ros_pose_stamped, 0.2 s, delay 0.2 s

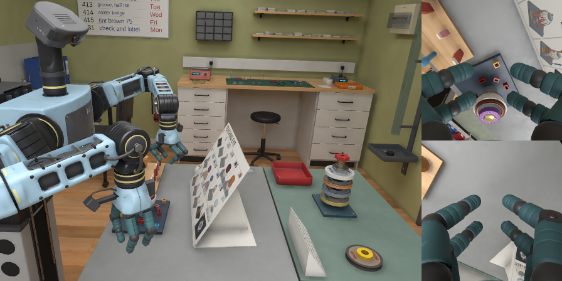R 339 -338 200, 0 0 -100, -64 77 0, 24, tips 19 -20 132, 19 20 131, -19 20 131, -19 -20 131. L 350 168 149, 1 -1 -100, 89 -46 1, 34, tips 19 25 110, 19 -25 109, -19 -25 109, -19 25 109. Base. Camera 493 -916 638, 1 94 -34, 100 0 3
right_pose: {position: {x: 0.3393, y: -0.3375, z: 0.1995}, orientation: {x: -0.341, y: 0.940, z: 0.002, w: 0.001}}
right_gripper: {position: 0.0237}
right_thumb: {thumb_x: 0.0185, thumb_y: -0.0199, thumb_z: 0.1316}
right_index: {index_x: 0.0186, index_y: 0.0200, index_z: 0.1313}
right_middle: {middle_x: -0.0186, middle_y: 0.0197, middle_z: 0.1311}
right_ring: {ring_x: -0.0186, ring_y: -0.0198, ring_z: 0.1310}
left_pose: {position: {x: 0.3496, y: 0.1683, z: 0.1492}, orientation: {x: 0.853, y: 0.522, z: -0.001, w: 0.006}}
left_gripper: {position: 0.0344}
left_thumb: {thumb_x: 0.0186, thumb_y: 0.0255, thumb_z: 0.1097}
left_index: {index_x: 0.0186, index_y: -0.0251, index_z: 0.1094}
left_middle: {middle_x: -0.0186, middle_y: -0.0250, middle_z: 0.1092}
left_ring: {ring_x: -0.0186, ring_y: 0.0249, ring_z: 0.1092}
base: {forward: 0.0000, left: 0.0000, turn_left: 0.000}

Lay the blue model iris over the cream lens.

right_pose: {position: {x: 0.3394, y: -0.3375, z: 0.1995}, orientation: {x: -0.341, y: 0.940, z: 0.001, w: 0.000}}
right_gripper: {position: 0.0236}
right_thumb: {thumb_x: 0.0185, thumb_y: -0.0198, thumb_z: 0.1316}
right_index: {index_x: 0.0186, index_y: 0.0201, index_z: 0.1315}
right_middle: {middle_x: -0.0186, middle_y: 0.0196, middle_z: 0.1313}
right_ring: {ring_x: -0.0186, ring_y: -0.0205, ring_z: 0.1312}
left_pose: {position: {x: 0.4142, y: 0.2968, z: 0.1622}, orientation: {x: 0.851, y: 0.526, z: 0.001, w: -0.001}}
left_gripper: {position: 0.0342}
left_thumb: {thumb_x: 0.0186, thumb_y: 0.0250, thumb_z: 0.1097}
left_index: {index_x: 0.0186, index_y: -0.0257, index_z: 0.1093}
left_middle: {middle_x: -0.0186, middle_y: -0.0258, middle_z: 0.1091}
left_ring: {ring_x: -0.0186, ring_y: 0.0251, ring_z: 0.1091}
base: {forward: -0.0001, left: 0.0002, turn_left: 0.000}
